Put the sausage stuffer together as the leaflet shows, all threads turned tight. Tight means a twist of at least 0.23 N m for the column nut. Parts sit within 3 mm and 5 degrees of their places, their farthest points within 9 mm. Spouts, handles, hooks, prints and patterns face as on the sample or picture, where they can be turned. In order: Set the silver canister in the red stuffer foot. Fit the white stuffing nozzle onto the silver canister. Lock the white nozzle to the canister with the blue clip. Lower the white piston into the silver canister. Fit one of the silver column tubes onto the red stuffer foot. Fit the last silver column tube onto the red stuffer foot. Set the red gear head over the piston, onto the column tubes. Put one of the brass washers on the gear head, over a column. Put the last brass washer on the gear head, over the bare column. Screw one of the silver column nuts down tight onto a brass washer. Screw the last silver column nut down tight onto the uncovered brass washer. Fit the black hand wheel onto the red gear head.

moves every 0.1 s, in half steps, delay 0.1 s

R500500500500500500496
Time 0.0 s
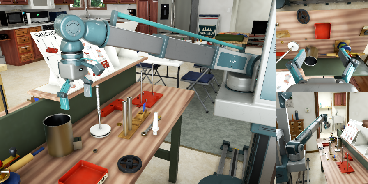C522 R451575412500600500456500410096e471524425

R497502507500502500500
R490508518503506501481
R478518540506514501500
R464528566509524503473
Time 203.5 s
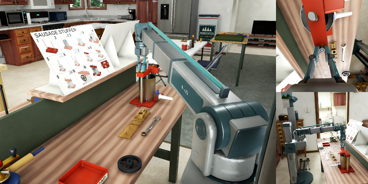C522 R504594577500600500580500440016e510542553

R500500500500640500500
R500500500500644500500
R500500500500644500500
R500500500500646500500
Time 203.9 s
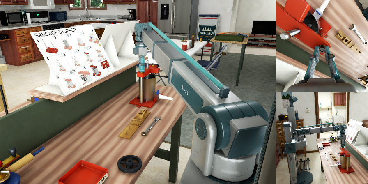C522 R504594577500600500517500402016e510542553

R500500500500646500500
R500500500500646500500
R500500500500644500500
R500500500501644502500
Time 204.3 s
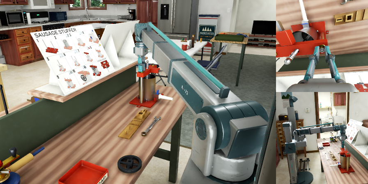C522 R504594577500600500441500420016e510542553

R500500500501644502500
R500500500501646502500
R500500500500646500500
R500500500500646500500
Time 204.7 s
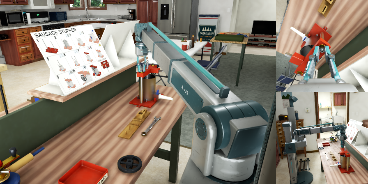C522 R504594577500600500401500487016e510542553

R500500500500644500500
R500500500500644500500
R500500500500644500500
R500500500500644500500
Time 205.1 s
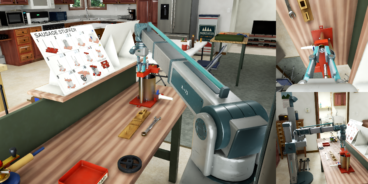C522 R504594577500600500422500562016e510542553

R500500500500646500500
R500500500500646500500
R500500500500646500500
R500500500500644500500
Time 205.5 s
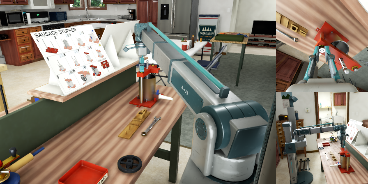C522 R504594577500600500491500600016e510542554

R500500500500644500500
R500500500500644500500
R500500500500620500500
R500500500500578500500
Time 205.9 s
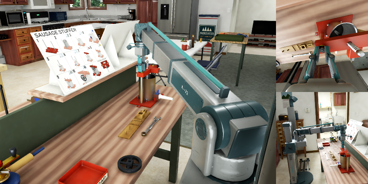C522 R504594577500600500565500576016e510542554

hold
hold
hold
hold
